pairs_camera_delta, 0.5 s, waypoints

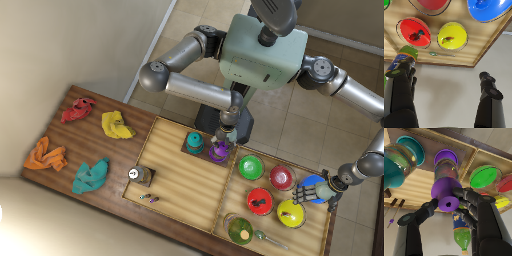R 149 85 995, 2 58 82, 100 0 -2, 37, tips 0 -27 143, 23 18 144, 0 28 147, -23 15 146. L 517 321 891, -15 69 71, 95 31 -10, 126, tips 0 75 145, 23 -74 147, 0 -74 146, -23 -74 147. Base. Camera 1232, -1 -27 -96

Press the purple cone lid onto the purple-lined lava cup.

R: position x=+0 y=+1 z=+3 rotation rx=+0.2 ry=+0.1 rz=-0.1 grip=-15 thumb thumb_x=+0 thumb_y=+25 thumb_z=-9 index index_x=+0 index_y=-3 index_z=+0 middle middle_x=+0 middle_y=-20 middle_z=-7 ring ring_x=+0 ring_y=-16 ring_z=-7 | L: position x=-1 y=+0 z=+0 grip=-1 thumb thumb_x=+0 thumb_y=-1 thumb_z=+0 index index_x=+0 index_y=+0 index_z=+0 middle middle_x=+0 middle_y=+0 middle_z=+0 ring ring_x=+0 ring_y=+1 ring_z=+0 | base forward=+0 left=+0 turn_left=+0.0
